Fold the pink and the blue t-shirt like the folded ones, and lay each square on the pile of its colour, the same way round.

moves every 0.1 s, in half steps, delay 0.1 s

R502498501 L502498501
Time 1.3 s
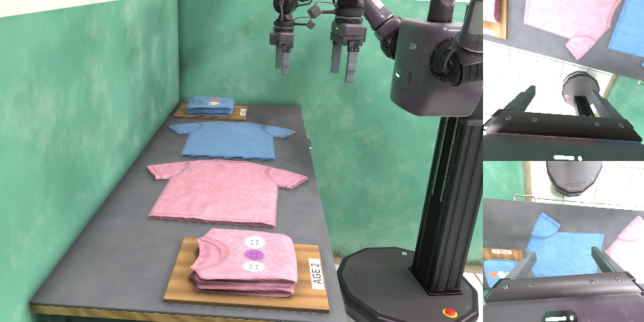C521 R537574644500600500510500401110e594496695 L566557542500600500490500599110e640489523

B503500497
B512501491
B524502482
R495504503 B534502475
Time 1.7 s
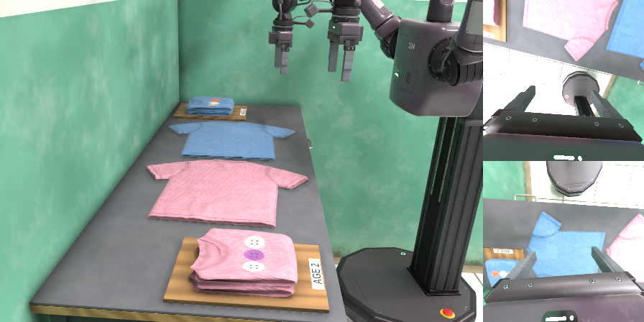C521 R534573646500600500508500400110e591496695 L560556544500600500493500600110e632488523

B540502471
B542502469
B540502470
B534502474
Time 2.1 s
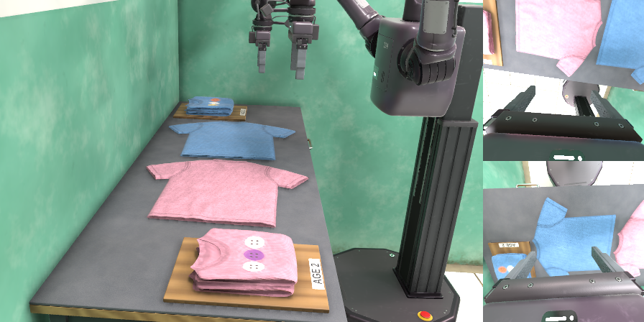C521 R517574656501600500498500400110e580496700 L533558551501600500502500600110e605488524

B525502480
B514501488
L508498501
hold
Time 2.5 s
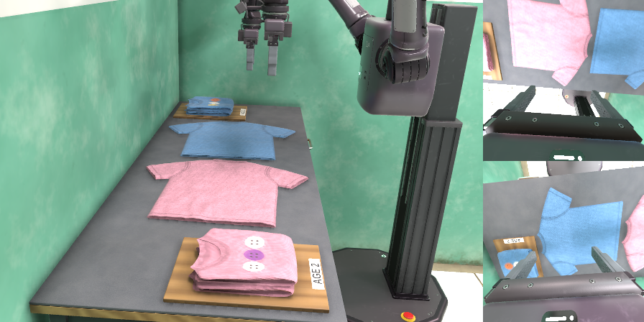C521 R511574661500600500494500400110e576496702 L523557556501600500506500600110e594489525

hold
hold
hold
hold
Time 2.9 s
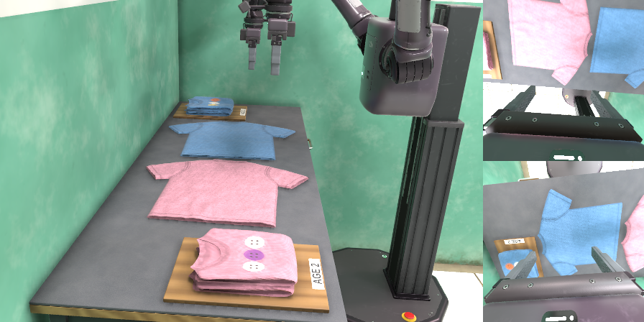C521 R512574661500600500494500400110e576496702 L524557556500600500506500600110e594489525

hold
hold
hold
L502500501
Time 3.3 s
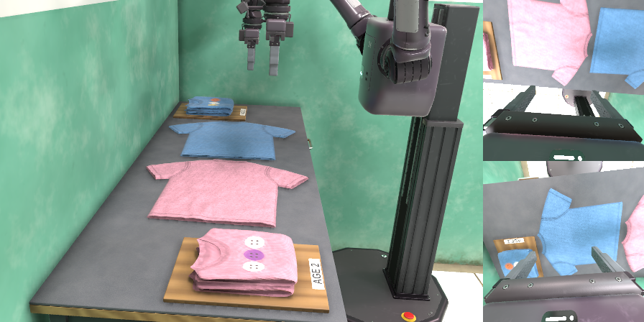C521 R512573661500600500494500400110e576496702 L524557556500600500506500600110e594489525

L500502500
L499502496502498501500
R502500501 L500504494506496502500
L501508492508494502500
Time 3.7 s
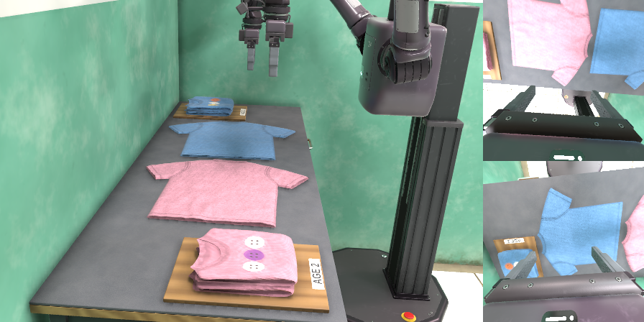C521 R512574661500600500494500400110e576496702 L523558555500600502504498600110e594490523

L499510489508494502500
L498512487507492504500e506512481
L496516486509490505500e508516475
L497518489513490504500e506522468
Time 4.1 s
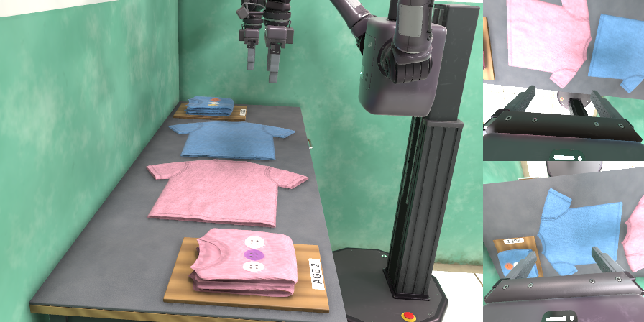C521 R512574661500600500494500400110e576496702 L523561552497600507499493600110e595492519

L495522490515490505500e507528465
L495524490517488506500e510532463
L496528492520486504500e510538461
L497530497520486504500e509544459
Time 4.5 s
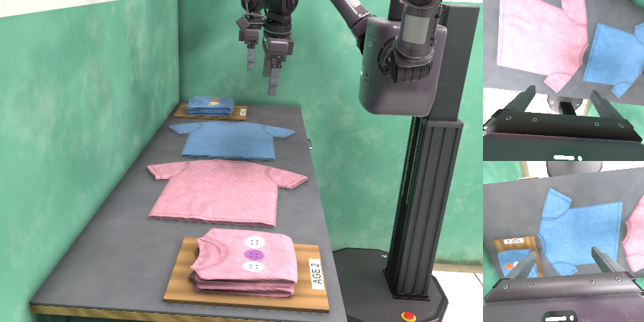C521 R512574661500600500494500400110e576496702 L521567549492597521489478597110e599501509

L494532504522486505500e509548459
L494534511526484504500e511554459
L494534517528482503500e511560459
L494534525530484504500e511566459
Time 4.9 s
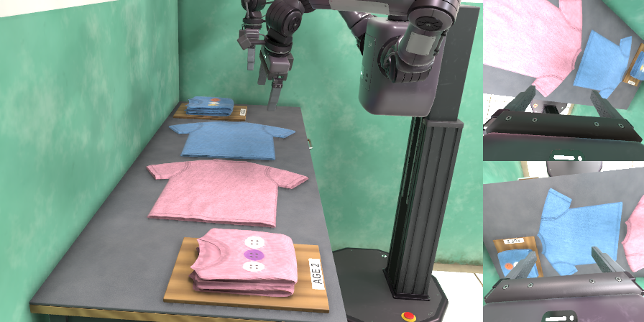C521 R512574661500600500494500400110e576496702 L519574551487592536480462590110e602510501

L493532534532484504500e510572463
L495528541537482503500e510578470
L496524545537484502500e512582470
L497520543537490503500e509582478
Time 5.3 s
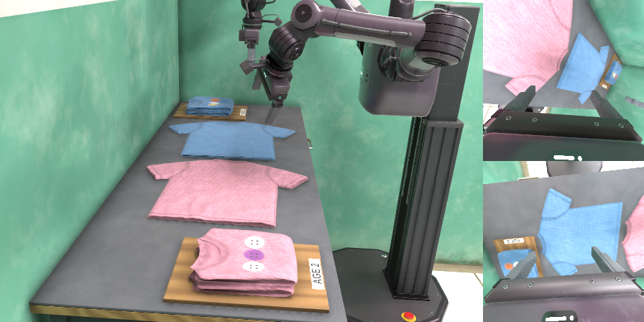C521 R512574661500600500494500400110e576496702 L518581558479579557470439574110e605526493

L497518535531498508500e507582483
L498514527522504511500e501574492
L503514524515510513500e493558496
L505516531510516514500
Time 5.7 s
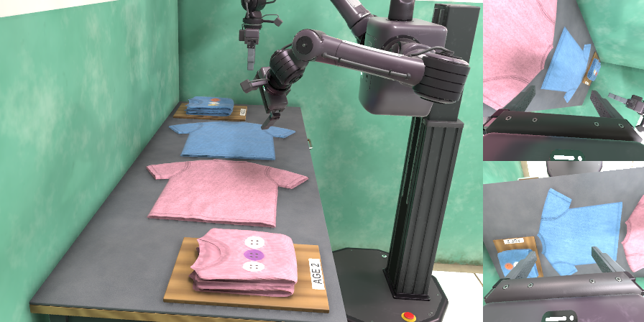C521 R512574661500600500494500400110e576496702 L516586566475563573476422558110e606548489

L508514540510520514500e478554503
L511516552510522514500e472552508
L509510564507524517500e458552512
L510510573505528516500e448548517
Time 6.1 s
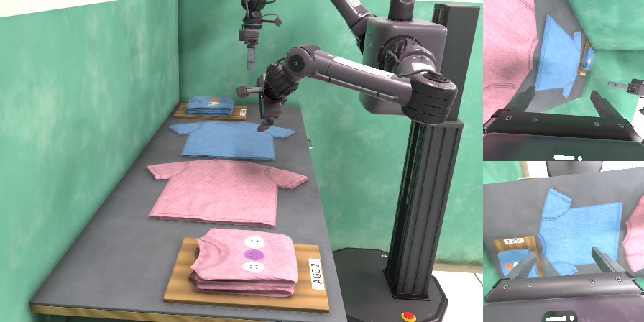C521 R512574661500600500494500400110e576496702 L517589578481555581495417555110e600559490

L515506578505530518500e445542520
L517504583503532518500e440530525
L523504585500536519500e436520528
L527504584497538522500e433512531
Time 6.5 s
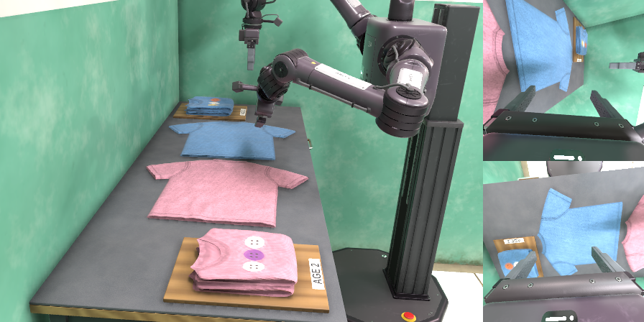C521 R512574661500600500494500400110e576496702 L520590594494551586517416552110e591565494

L531506581495538522500e433502533
L534506576493538521500e431494537
L536508570490538524500e433486539
L537512562488538525500e437472539
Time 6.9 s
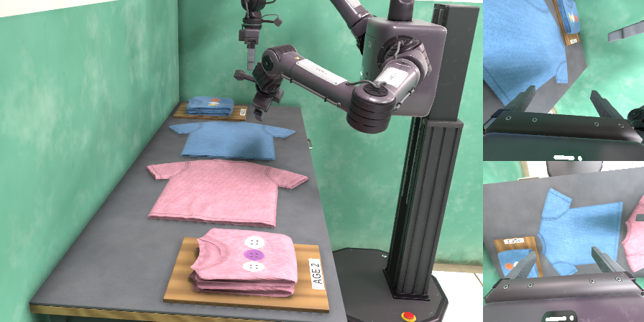C521 R512574661500600500494500400110e576496702 L527593613512557582550425545110e572564503

L538516552486538525500e441466540
L535520543482536524500e444460543
L532524531480536523500e448454544
L525526521480534523500e453448542
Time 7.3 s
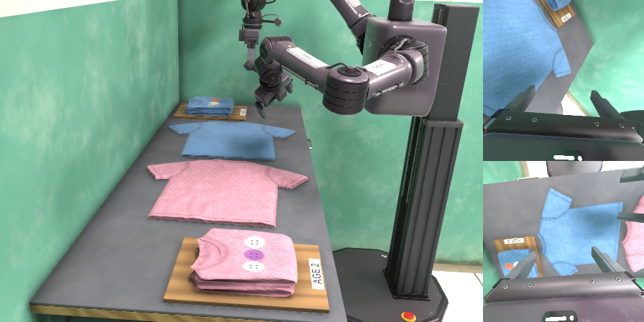C521 R512574661500600500494500400110e576496702 L534597622521568570571440537110e563558509

L520528511477532524500e461442542
L515528499477532524500e470440541
L509528490476530522500e474442540
L502526482476526522500e481444538
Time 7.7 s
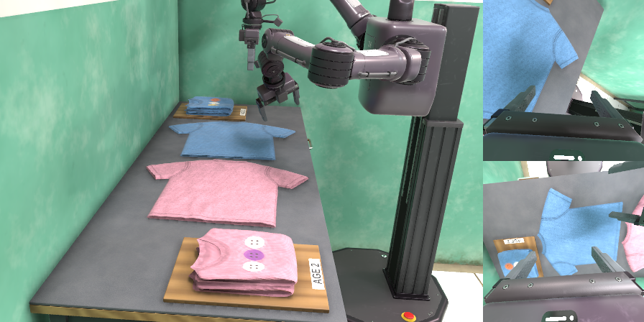C521 R512574661500600500494500400110e576496702 L537603623523582552588460524110e555545518

L495522475476524522500e488438538
L491520470475522519500e490442537
L487516469476518517500e493448535
L484512465478516516500e498452531
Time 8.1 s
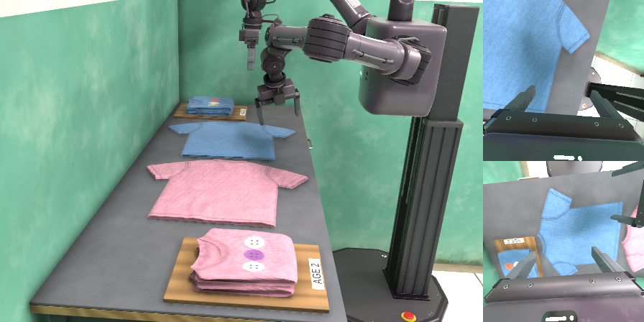C521 R512574661500600500494500400110e576496702 L535609616516594529597480512110e552529528

L483508463478516516500e501454530
L483504463479514514500e502460528
L480500464481510513500e505462525
L481500467484508512500e505466523
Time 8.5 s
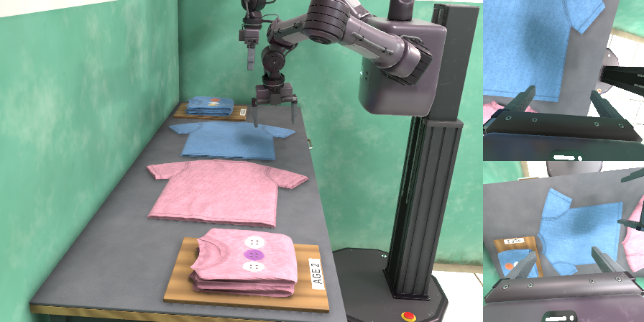C521 R512574661500600500494500400110e576496702 L530610608508599513600492504110e553520533

L485498470486508510500e506470521
L486496472487506508500e505476518
L488496477489506507500e503482516
L493496483492504504500e503486511
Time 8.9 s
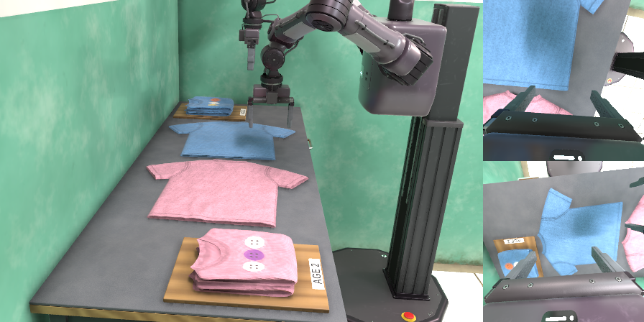C521 R512574661500600500494500400110e576496702 L527610602501600503600499499110e554514536

L495496488495502503500
hold
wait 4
L504498501
hold
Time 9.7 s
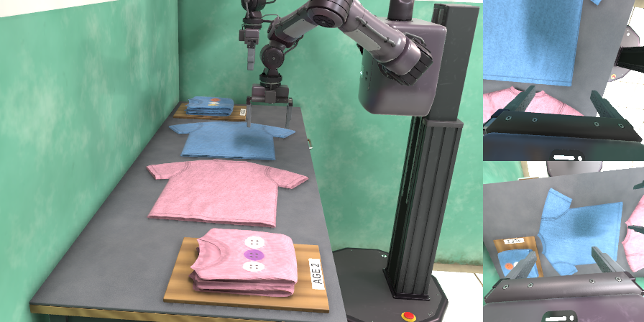C521 R512574661500600500494500400110e576496702 L526610601500600500600500498110e555513537

L504498499
hold
hold
R514508502500490500496 L502502501499500502496
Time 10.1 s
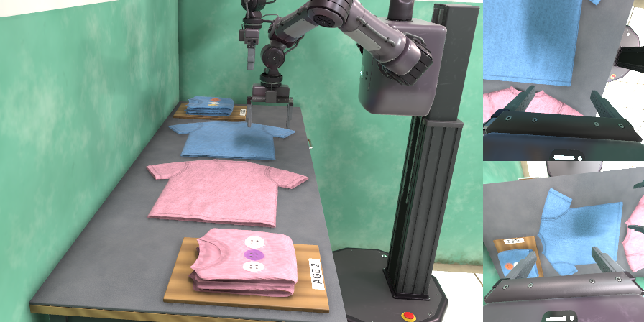C521 R512574661500600500494500400110e576496702 L526609601500600500600500498110e555513537

R526518504500482500492 L502506501499500502491
R532522504500478500500 L502508501
R532522504500476500493 L503508499500500500486
R530524504500474500500 L503508499
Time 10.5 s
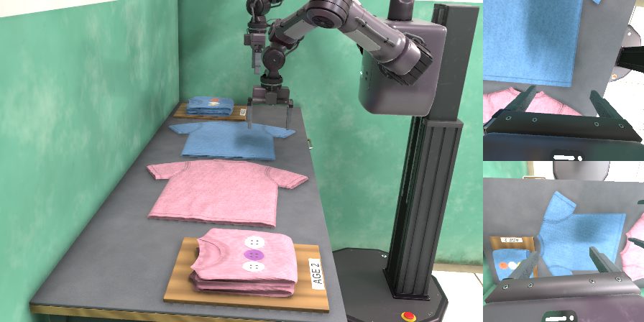C521 R518579662500600500510500401096e578497707 L526611601500600500600500498096e554514537

R532524504500474500495 L501508498500500500495
R532526504500474500500 L501508498
R534526505500472500495 L502508501500500500494
R534528505500472500500e510504514 L502508501
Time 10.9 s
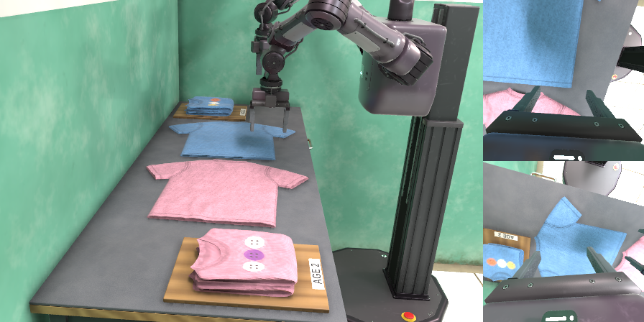C521 R525585663500600501531500405087e580499712 L526613601500600500600500498085e554515537

R532528504498470499494 L503510499500500500494
R530528504500470500500 L503510499
R530528504500470500494 L503510499500500500494
R530530504500468500500 L503510499
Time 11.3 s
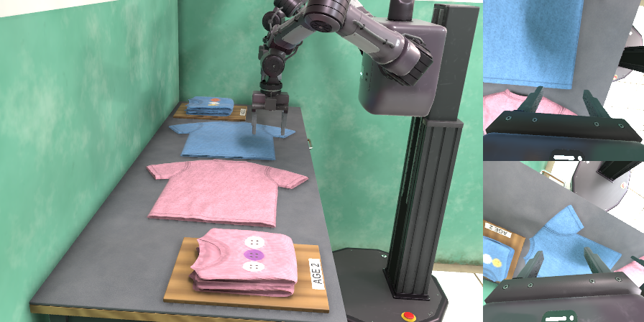C521 R531591664500600500552500415075e583500716 L526616601500600500600500498073e553516537

R530530504500468500494e493524521 L503510499500500500493
R528530503500468500500 L503510499
R526532504500468500494 L502512501500500500494
R524532504500468500500 L500512500
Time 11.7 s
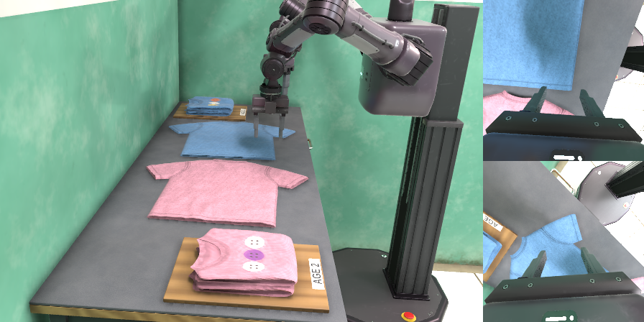C521 R537598665500600500570500429063e582503720 L526618600500600500600500498060e552517538

R525532502500468500494e492518512 L501510498499500502494
R523530501500468500500e490520511 L503510499
R518530502500468500494e488522511 L504512499500500500493
R518532502500468500500e487520508 L503512499
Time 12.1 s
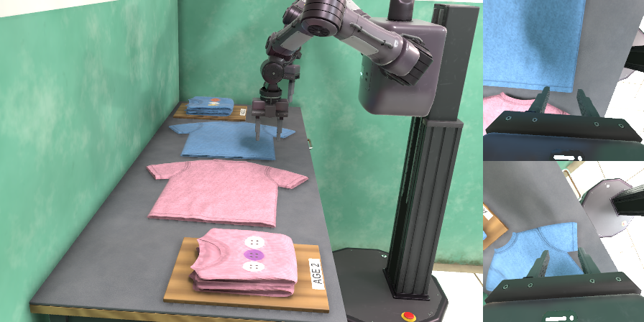C521 R542606665500600500587500451051e581508723 L526621600500600500600500498047e551519538

R516530501500468500494e487522508 L501510498500500500494
R513530500500468500500e487522506 L501510498
R512530502500468500494e487522506 L503510499500500500494
R510528501500468500500e486520504 L502510501
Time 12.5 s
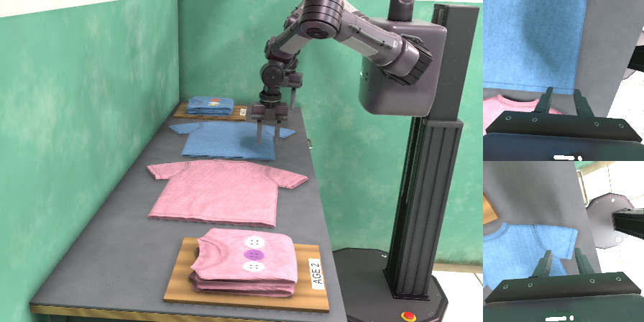C521 R545613666500600500597500474039e578513725 L526624600500600500600500498035e550520539

R506528500500470500495e484522503 L502510501500500500495
R504530499500472500500e484522503 L503512499
R504528499499476502500e485526501 L501510498
R503526499499486502500e485528501 L501508498
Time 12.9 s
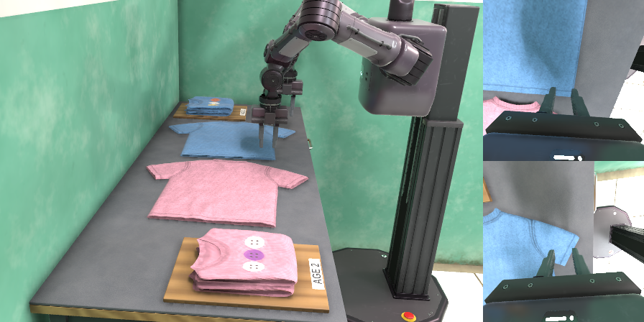C521 R545620666500600500600500496034e576518726 L526627600500600500600500498030e549521539

R503526499e485526501 L503508499
R502524501500500500500e486520498 L502510501
R502524501 L502510501
R503524499 L503510499
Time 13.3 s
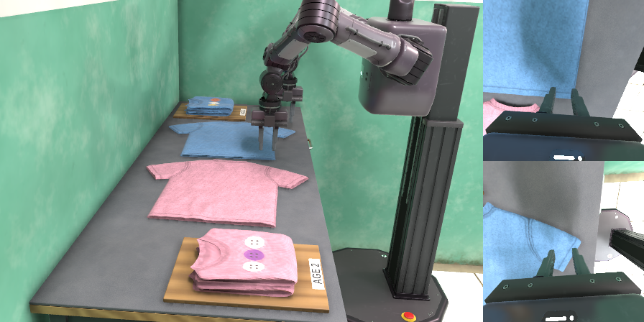C521 R545626666500600500600500498034e573522726 L526629600500600499600500498030e549523540

R503522499 L503508499
R503520499 L503506499
R503518499 L503506499
hold
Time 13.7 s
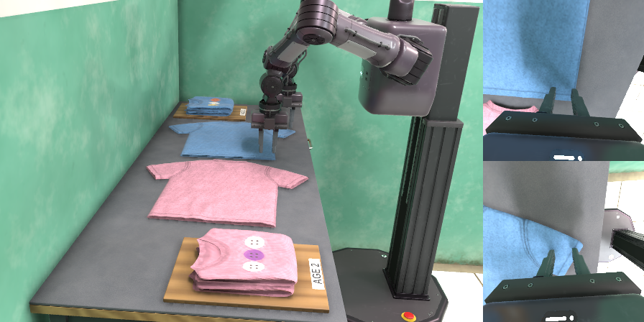C521 R546631666500600500600500498034e571525725 L526631600500600500600500498030e548524540

R500502500
hold
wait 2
L501500498
R503496499
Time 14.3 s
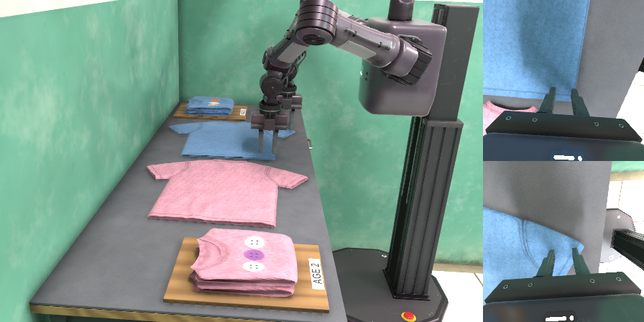C521 R545631666500600500600500498034e571525725 L526631600500600500600500498030e548524540

hold
hold
R503498499
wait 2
R503500499 L502500501
R503504499 L502504501
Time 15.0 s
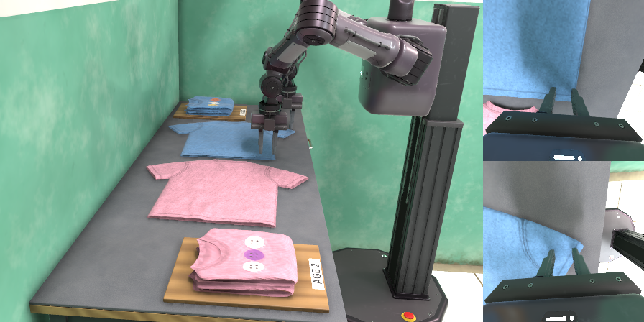C521 R546631666500600500600500498034e571525725 L526631600500600500600500498030e548524540

R503506499 L503506499
R502504501 L503508499
R502504501 L503506499
R503506499 L501506498
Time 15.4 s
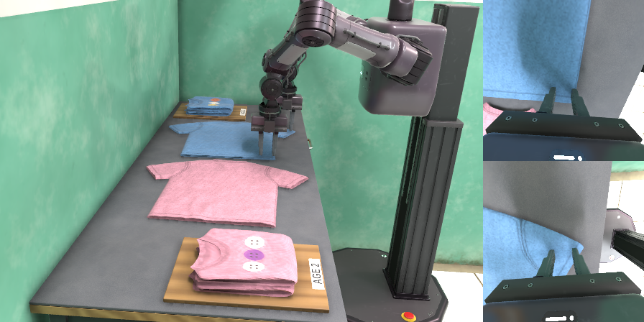C521 R546632666500600500600500498034e570526725 L526633600500600500600500498030e548525540

R503506499 L500506500
R501504498 L502506501
R500504500 L502506501
R502504501 L503506499
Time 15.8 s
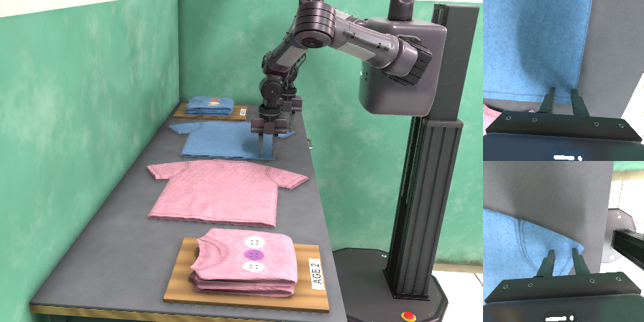C521 R546633666500600500600500498034e570526725 L526634600500600499600500498030e547526541

R502504501
R500506500
L502506501500500500500
R502506501
hold
